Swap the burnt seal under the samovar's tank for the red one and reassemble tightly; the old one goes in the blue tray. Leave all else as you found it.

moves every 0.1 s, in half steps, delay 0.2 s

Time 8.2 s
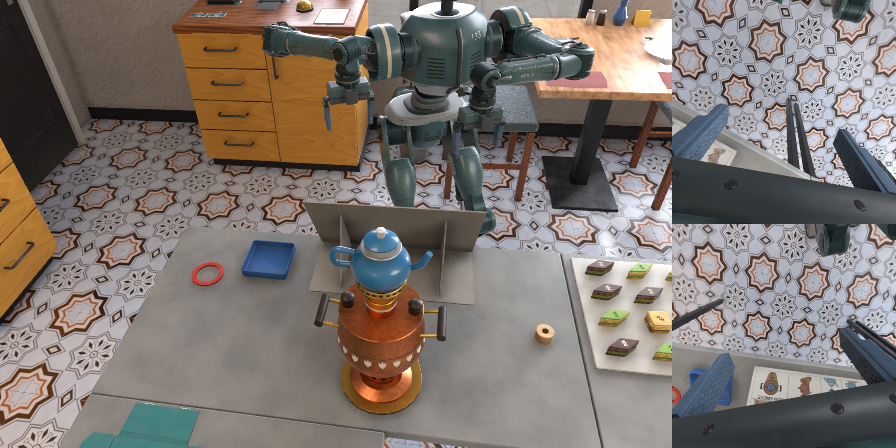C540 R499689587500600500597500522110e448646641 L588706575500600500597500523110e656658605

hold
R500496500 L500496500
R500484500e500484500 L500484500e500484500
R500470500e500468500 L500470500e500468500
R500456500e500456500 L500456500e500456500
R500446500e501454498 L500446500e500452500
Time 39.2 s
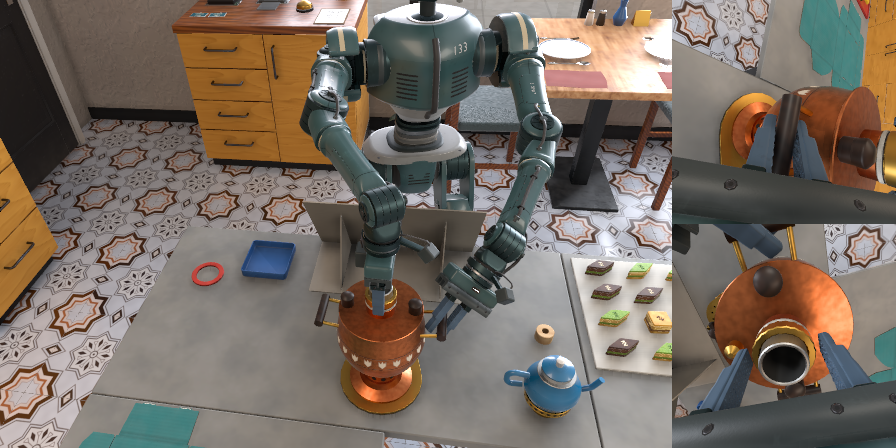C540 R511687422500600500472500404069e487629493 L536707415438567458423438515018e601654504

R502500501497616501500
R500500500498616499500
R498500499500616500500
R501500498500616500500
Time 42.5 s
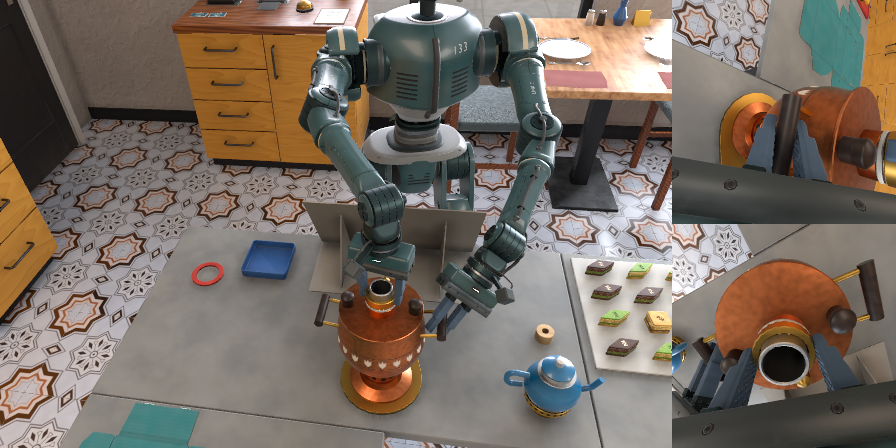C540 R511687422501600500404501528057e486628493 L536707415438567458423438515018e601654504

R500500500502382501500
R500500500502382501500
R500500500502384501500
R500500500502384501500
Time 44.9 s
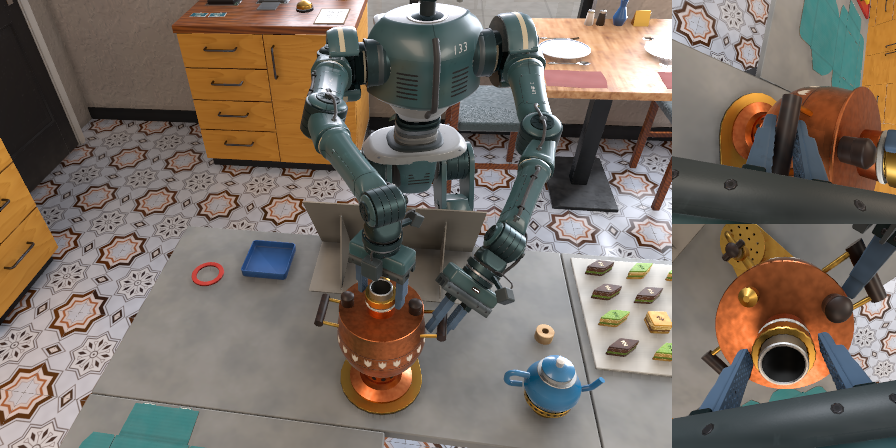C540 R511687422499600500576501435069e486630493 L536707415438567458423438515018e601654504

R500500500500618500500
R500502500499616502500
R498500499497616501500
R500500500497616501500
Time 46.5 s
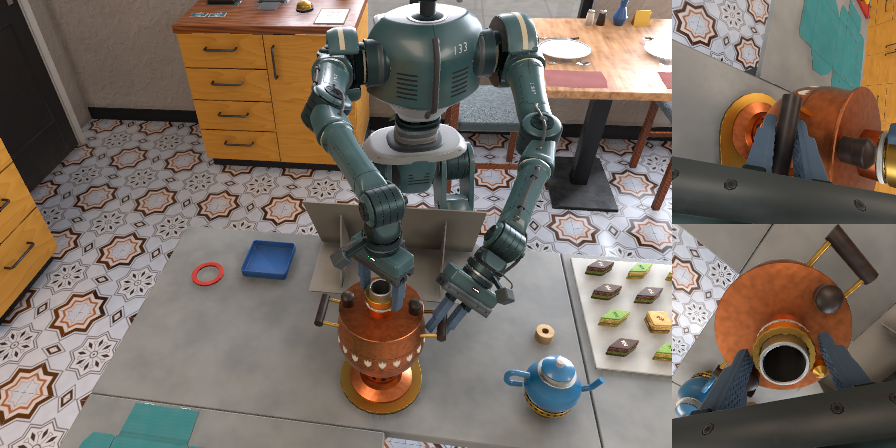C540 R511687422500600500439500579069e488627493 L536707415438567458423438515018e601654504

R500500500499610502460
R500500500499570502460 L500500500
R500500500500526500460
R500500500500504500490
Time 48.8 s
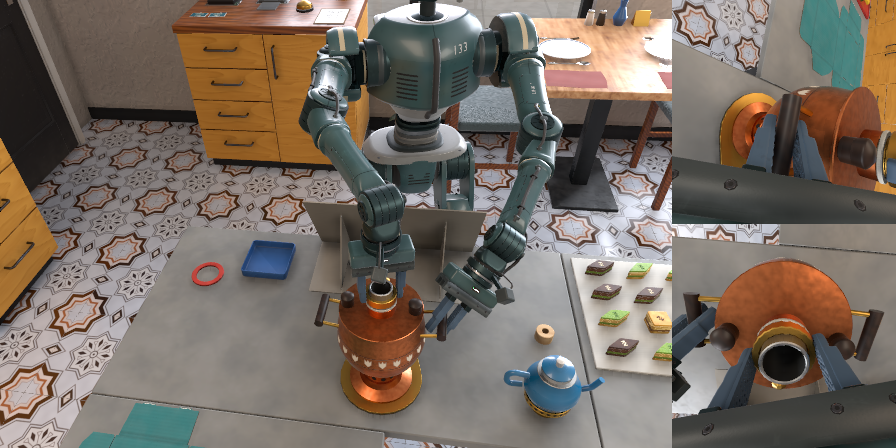C540 R511687422501600500403501477058e486628493 L536707415438567458423438515018e601654504

R500500500502384501500
R500500500500384500500e500492500
R500500500500384500500
R500500500500384500500
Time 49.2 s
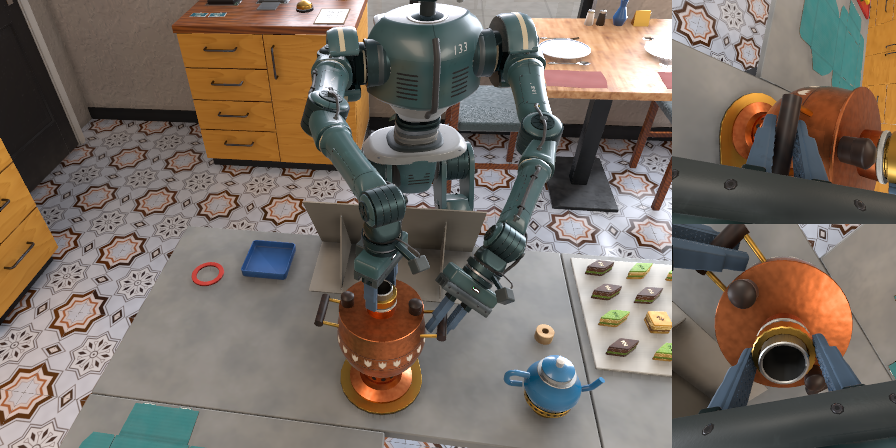C540 R511687422500600501453500412058e487629493 L536707415438567458423438515018e601654504

R500500500501382498500
R500500500503382499500
R500500500503384499500
R500500500503384499500
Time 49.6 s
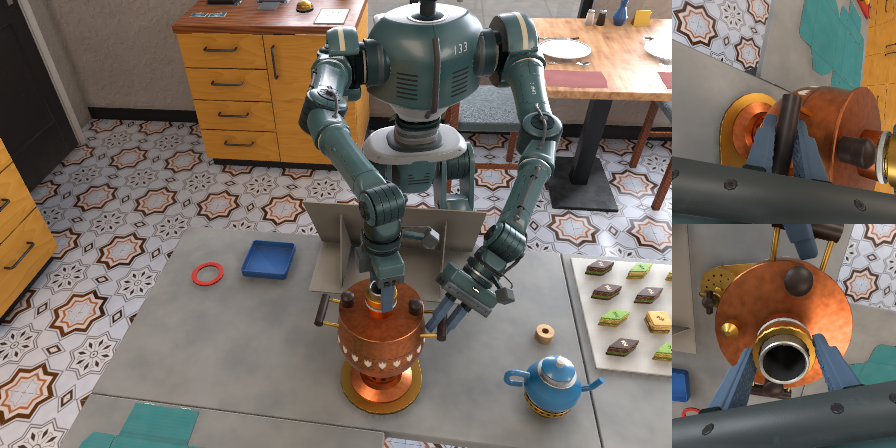C540 R511687422500600500534500406058e486628493 L536707415438567458423438515018e601654504

R500500500502384501500
R500500500502384501500
R500500500502390501512
R500500500502430501500
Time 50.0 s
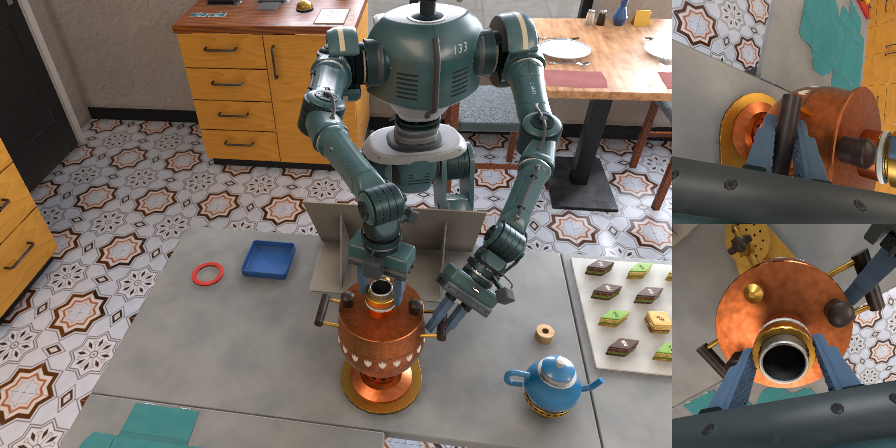C540 R511686422500600499593499462058e485629493 L536707415438567458423438515018e601654504

R500500500502474501500
hold
R500500500500508500500
R500500500500546500500
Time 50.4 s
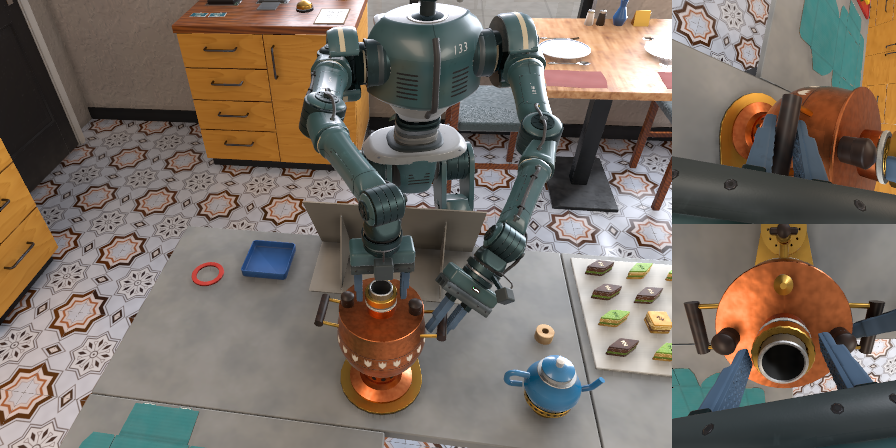C540 R511686422500600500600500503070e486630493 L536707415438567458423438515018e601654504

R500500500499588502500
R500500500499612502500
R500500500500616500500
R500500500498616499500
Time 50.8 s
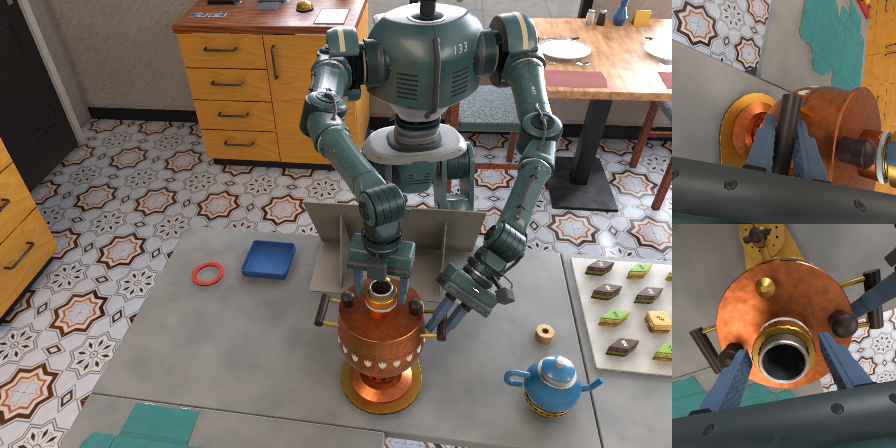C540 R511687422500600500593500462070e486630493 L536707415438567458423438515018e601654504

R500500500497616501500
R500500500499618502500
R500500500500616500500
R500500500500616500500e504494501
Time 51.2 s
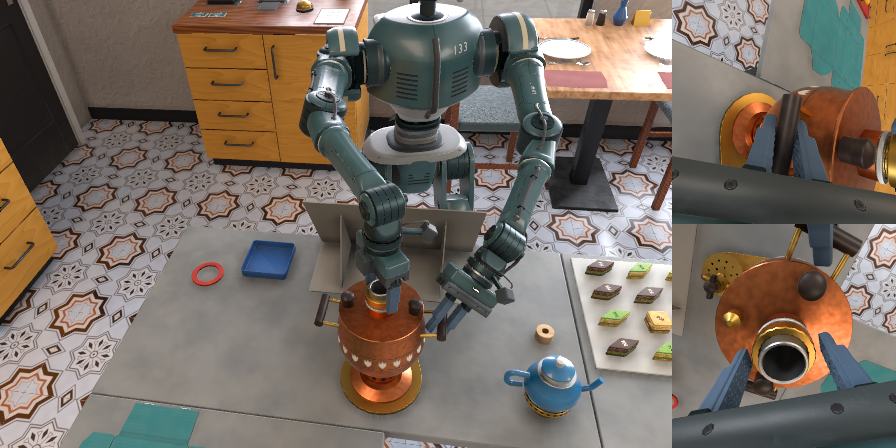C540 R511686422500600500534500406070e486629493 L536707415438567458423438515018e601654504

R498500499497616501500
R500500500497618501500
R499502502500618500500
R500498500500616500500
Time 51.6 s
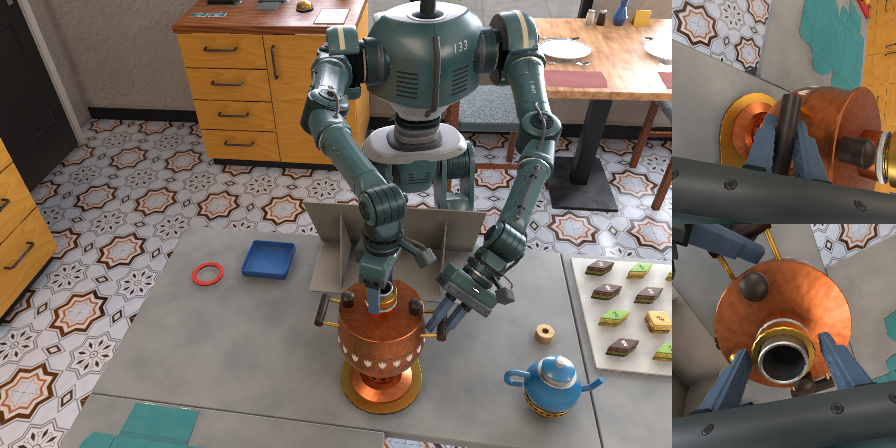C540 R511687422500600500453500412070e487628493 L536707415438567458423438515018e601654504

R502500501499616502500
R500500500499616502500
R498500499497616501500
R500500500498618499500e502490501
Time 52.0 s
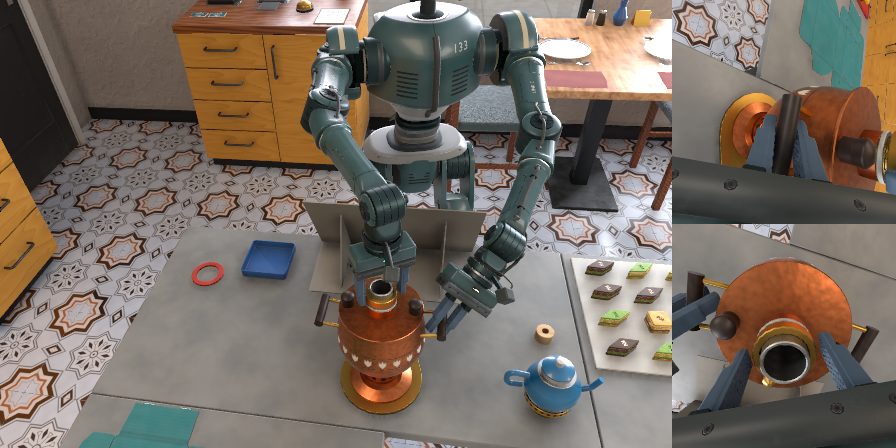C540 R511687422500600501403500477070e487628493 L536707415438567458423438515018e601654504

R500500500500616500500
R500498500500616500500
R500500500499616502500
R499500502499616502500
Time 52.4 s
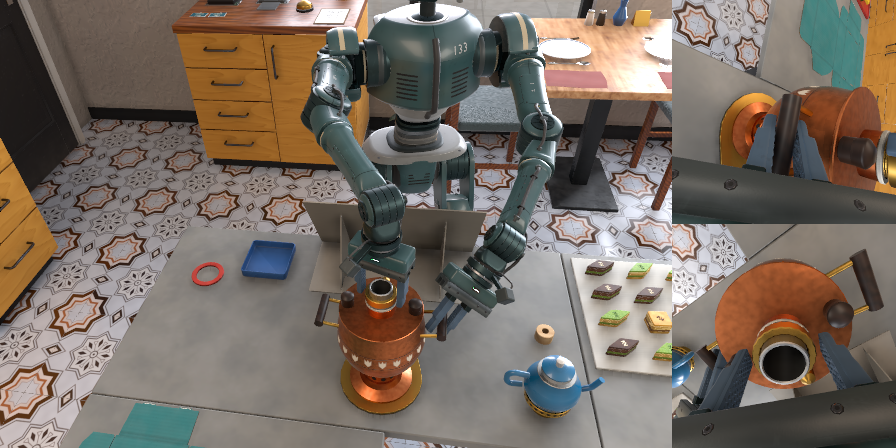C540 R511686422500600501418500557070e488627493 L536707415438567458423438515018e601654504

R502500501500616500500
R500500500498616499500
R500500500499610502460
R500500500499570502460
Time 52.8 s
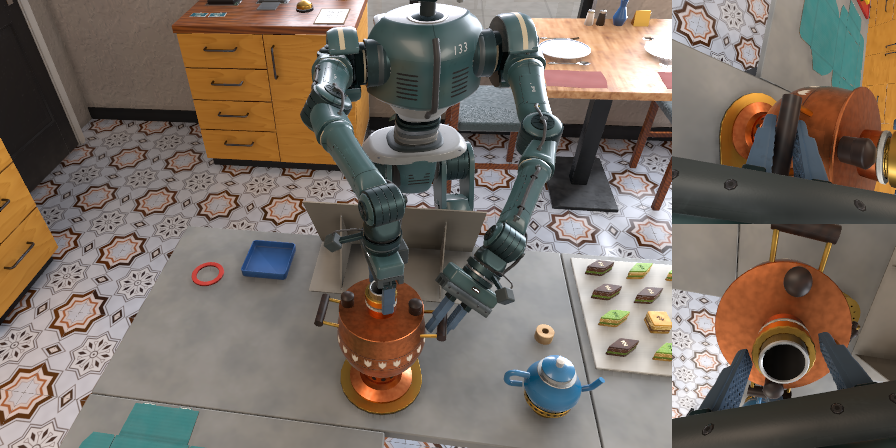C540 R511686422501600500487500599070e488626493 L536707415438567458423438515018e601654504

R500500500500528500460
R500500500500504500460
R500500500500500500490
R500500500500498500490
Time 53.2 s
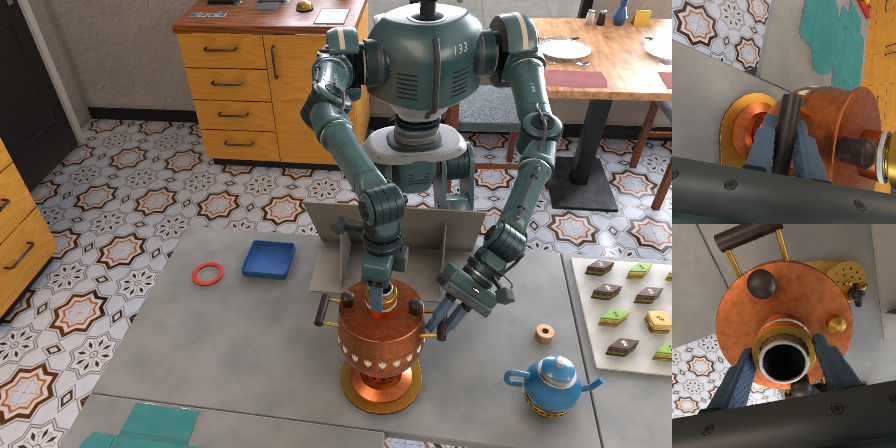C540 R511687422500600500529500596059e488626493 L536707415438567458423438515018e601654504

R500500500500500500490
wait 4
R500500500500452500500
R500500500501406498500
R500500500501386498500
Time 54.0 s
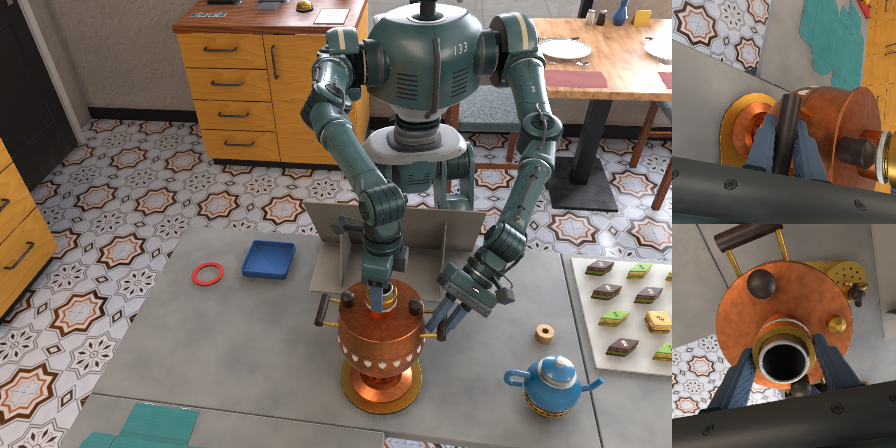C540 R511687422500600500526500597059e488626493 L536707415438567458423438515018e601654504

R500500500503384499500
R500500500503384499500
R500500500503382499500
R500500500503384499500
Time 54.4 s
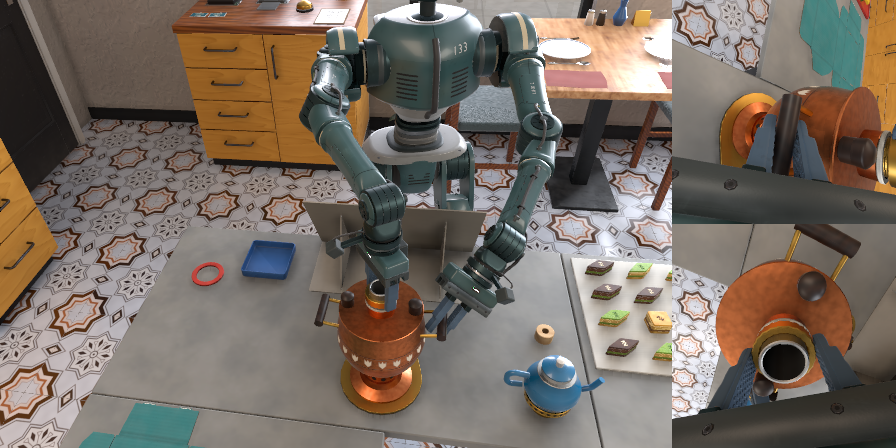C540 R511686422500600500448500585059e487627493 L536707415438567458423438515018e601654504

R500500500502384501500
R500500500502384501500
R500500500502382501500
R500500500502382501500
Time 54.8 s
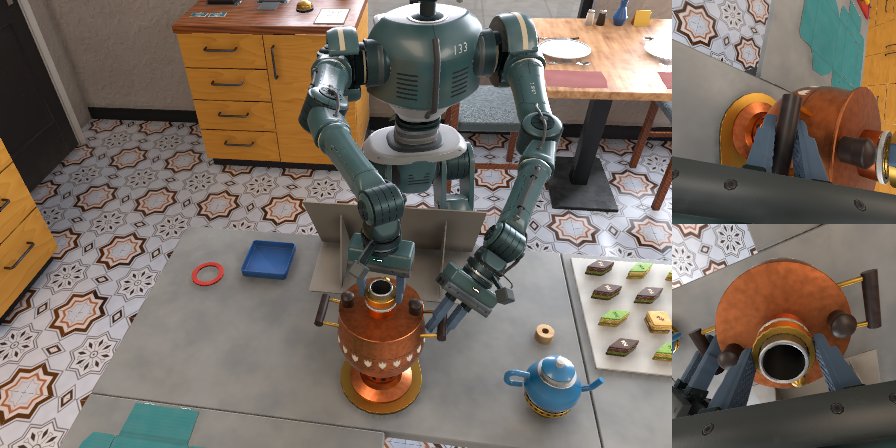C540 R511686422501600500402501518059e486628493 L536707415438567458423438515018e601654504

R500500500502382501500
R500500500502384501500e507496500
R500500500500384500500
R500500500500384500500
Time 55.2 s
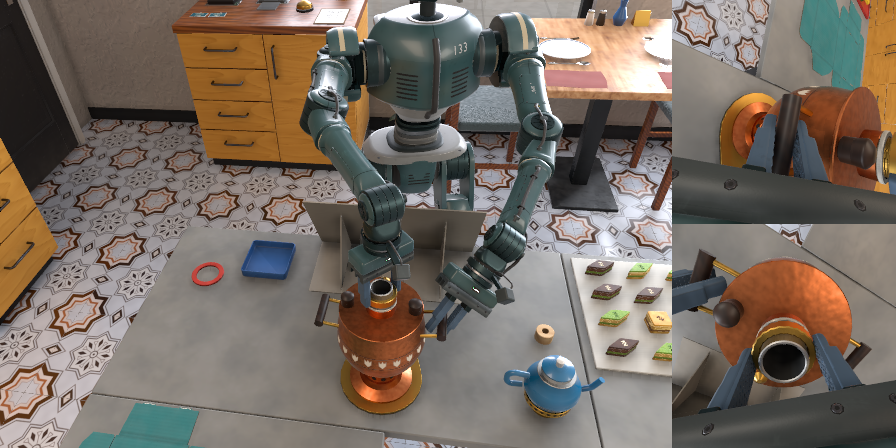C540 R511686422500600500421500439059e487629493 L536707415438567458423438515018e601654504

R500500500500384500500
R500500500502382501500
R500500500502384501500
R500500500503384499500
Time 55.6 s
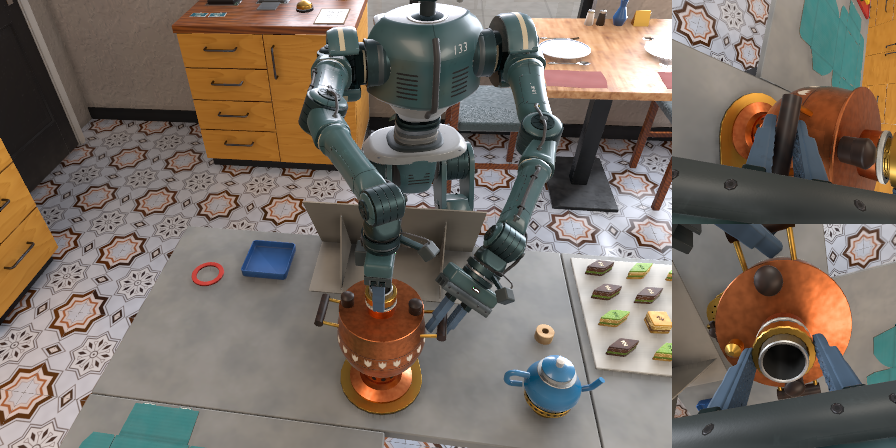C540 R511686422500600500493500400059e486628493 L536707415438567458423438515018e601654504

R500500500503384499500
R500500500503384499500
R502500501503382499500
R500500500502382501500
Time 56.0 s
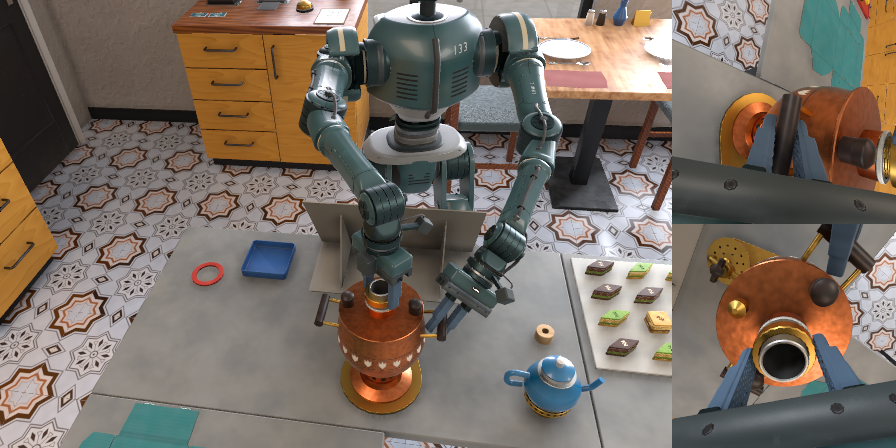C540 R511686422500600500569500428059e486629493 L536707415438567458423438515018e601654504

R500500500500392500500
R500494500500430500500
R500488500500472500500
R500488500
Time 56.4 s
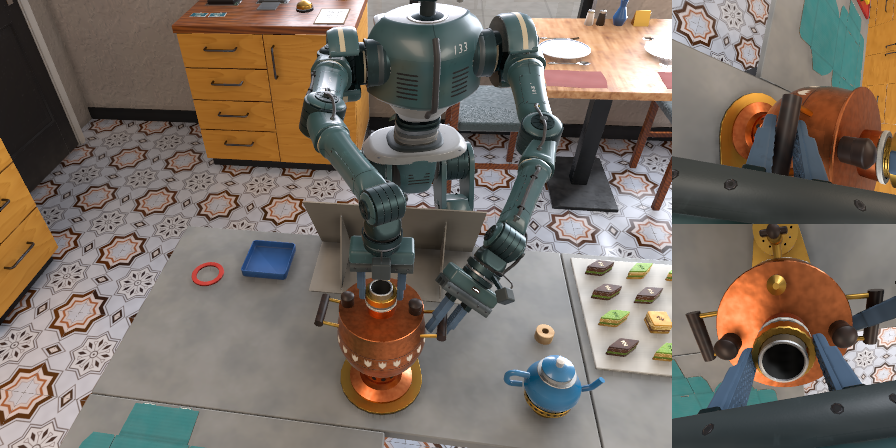C540 R511686422500600500600500498059e486630493 L536707415438567458423438515018e601654504

hold
hold
R500498500
R500494500
R500472500
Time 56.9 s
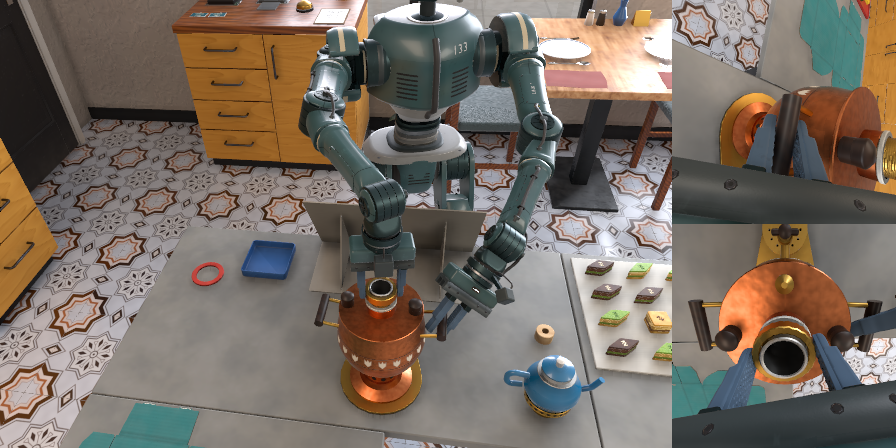C540 R511685422500600499600500503059e485629493 L536707415438567458423438515018e601654504

R500448500
R500428500500504500500
R496424502500514500500
R485428511500544500500
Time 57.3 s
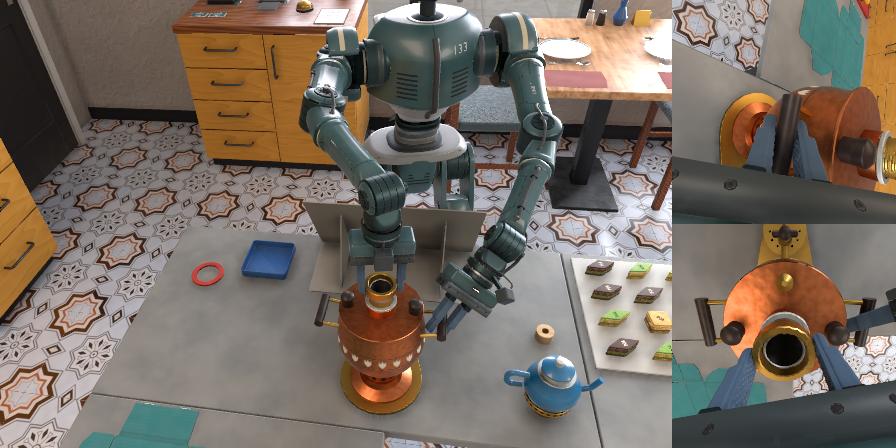C540 R511679422500600499600500503059e486627493 L536707415438567458423438515018e601654504

R471436521500574500500
R460444526500594500500e447456517
R459450528500604500500
R460466531500608500500
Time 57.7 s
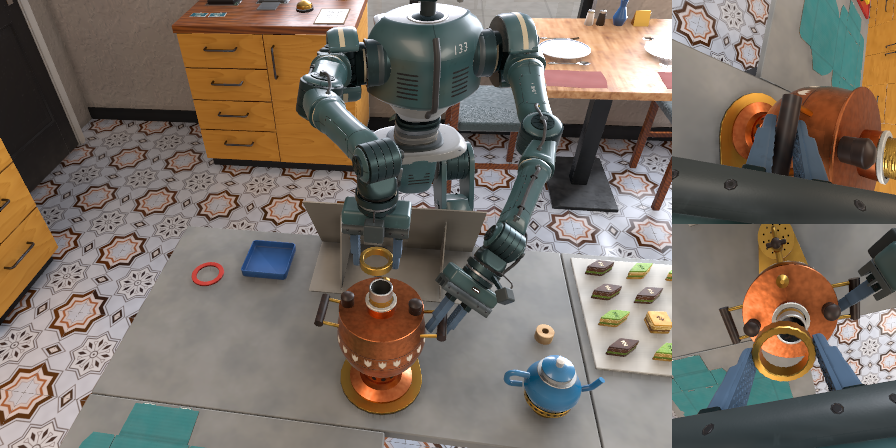C540 R508665424500600499597500474059e483619495 L536707415438567458423438515018e601654504

R460486531500608500500
R458516529498608499500
R461540529498606499500
R460560531500606500500e440504524
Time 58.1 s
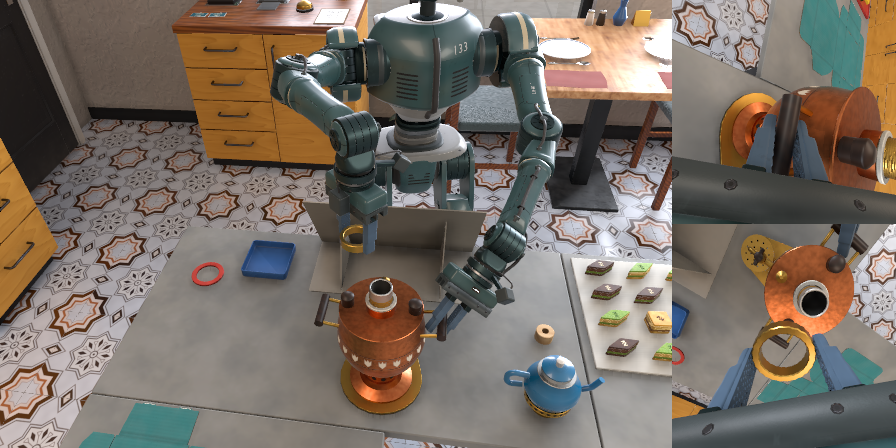C540 R499658431500600500552500415059e471613499 L536707415438567458423438515018e601654504

R460572531500608500500
R457580531500610500500
R457582531498612499500
R457580531498610499500
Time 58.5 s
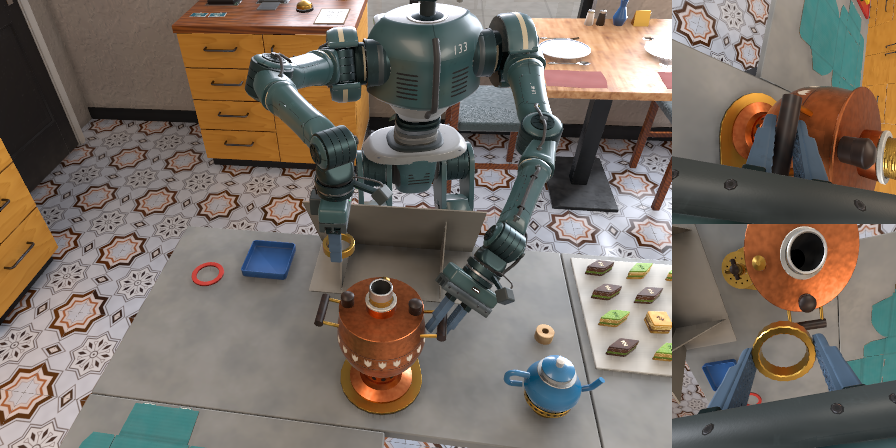C540 R491669437500600500478500402059e458614504 L536707415438567458423438515018e601654504

R460580531500610500500
R460580531500610500500e468514519
R460580531500610500500e464526521
R459578532499610502500e461538522
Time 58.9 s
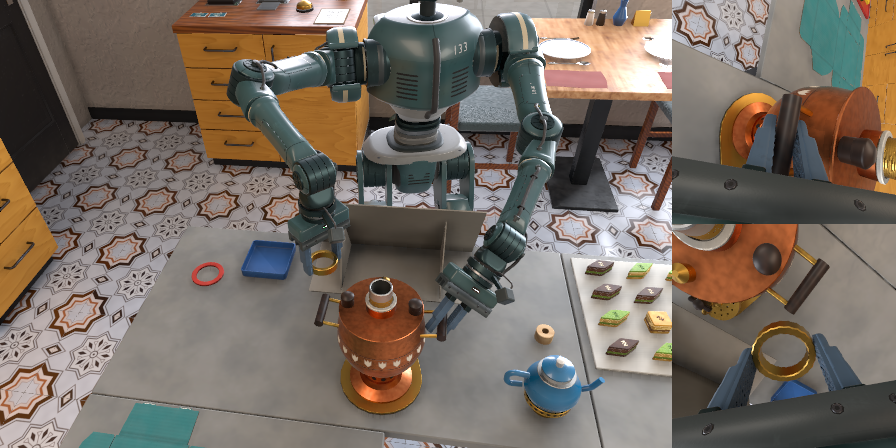C540 R482686443500600500415500448059e448619509 L536707415438567458423438515018e601654504

R459580532500610500500e465542520
R460580531500610500500e469538520
R460580531500608500500e473538518
R460580531499610502500e474540521
